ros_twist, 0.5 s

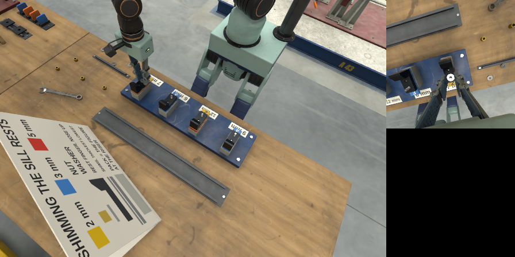R 396 -207 93, -1 0 -100, 0 -100 0, 21. Base. Camera 752 194 689, -43 -20 -88, -55 83 8

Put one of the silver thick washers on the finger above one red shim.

twist: {linear: {x: 0.000, y: 0.000, z: 0.002}, angular: {x: 0.00, y: 0.00, z: 0.00}}
gripper: {position: 0.033}
cmd_vel: {linear: {x: 0.000, y: 0.000}, angular: {z: 0.000}}
